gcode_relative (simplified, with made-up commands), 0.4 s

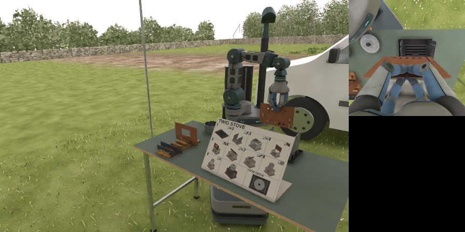R 389 143 1063, 2 -2 -100, 99 10 2, 3, tips 0 -11 156, 11 0 157, 0 11 156, -10 0 157. Base. Camera 1747 -310 1479, -94 -12 -32, -11 99 -5

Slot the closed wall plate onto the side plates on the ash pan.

G91 G1 X0.8 Y54.9 Z-13.6 A0.0 B0.0 C0.0 S0.0
